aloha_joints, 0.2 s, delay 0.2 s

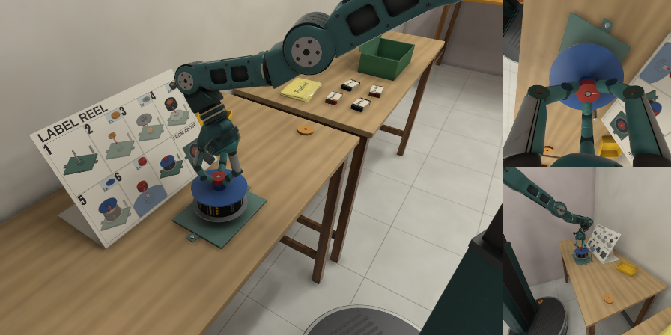R joints -39 46 28 14 -110 20, 418 306 120, 3 3 -100, 94 33 4, 29, tips 0 -22 151, 21 12 152, -19 11 151. Torso joints 835. Base. Camera -206 602 687, 67 -41 -62, -52 -85 1
[-0.681, 0.803, 0.494, 0.241, -1.917, 0.348, 0.20, 0.000, -0.022, 0.151, 0.021, 0.012, 0.152, -0.019, 0.011, 0.151, 0.835, 0.000, 0.000, 0.000]

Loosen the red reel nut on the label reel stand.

[-0.814, 0.759, 0.597, -0.330, -1.935, -0.509, 0.10, 0.000, -0.002, 0.140, -0.007, -0.004, 0.134, 0.007, -0.004, 0.134, 0.835, 0.000, 0.000, 0.000]
